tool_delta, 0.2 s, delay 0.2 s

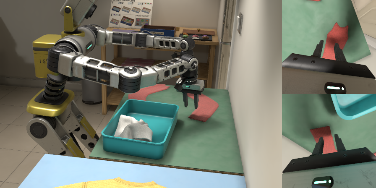R 237 611 1409, 15 98 15, -88 6 46, 36. L 249 611 1683, 5 100 3, 87 -6 48, 36. Base. Camera 1473, 1 37 93, 100 -2 0

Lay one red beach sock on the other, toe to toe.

R506500545500500500500 L501499546 B500500500
